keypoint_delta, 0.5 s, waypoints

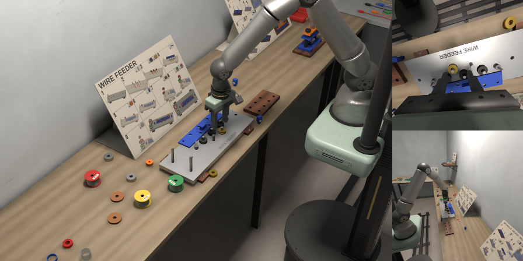R 82 1118 1430, 0 100 0, -70 0 -71, 46. Base. Camera 1201, 0 63 78, 100 0 0

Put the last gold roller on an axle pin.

R477514321477500514524500484
